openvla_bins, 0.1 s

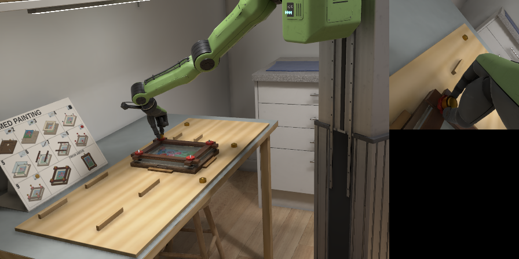R -139 19 1861, 24 94 24, 30 -31 90, 9, tips 16 30 124, 15 63 125, 7 45 62, -10 42 56. Base. Camera 648, -7 -95 -30

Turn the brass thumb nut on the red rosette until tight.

128 128 128 125 105 118 20 128 124 129 128 132 129 128 128 128 128 128 128 128 128 128
